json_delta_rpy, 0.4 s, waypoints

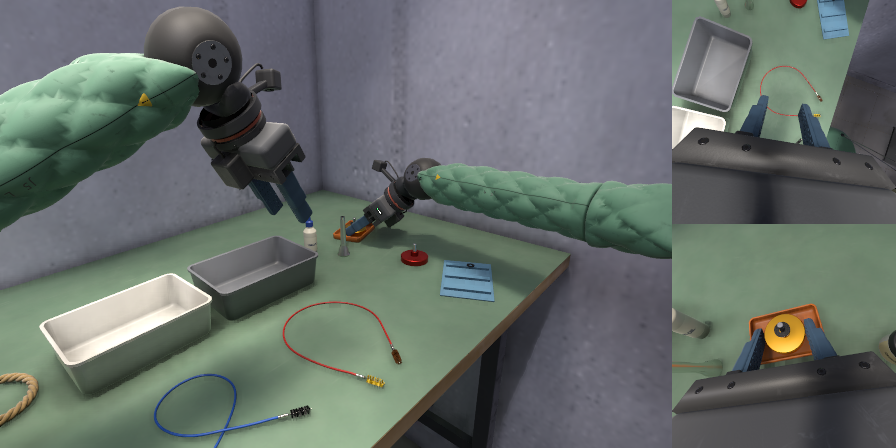R 1084 42 21, 43 64 -63, 83 -56 0, 55. L 682 187 215, 35 -35 -87, -71 -71 0, 43. Camera 172 168 387, 93 -8 -36, -10 -99 -4

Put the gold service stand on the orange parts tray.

{"right": {"position": {"x": 0.2, "y": 0.1, "z": 1.4}, "rotation": {"roll": -0.1, "pitch": 0.0, "yaw": -0.1}, "grip": 0.63}, "left": {"position": {"x": 0.1, "y": -0.1, "z": 0.0}}}
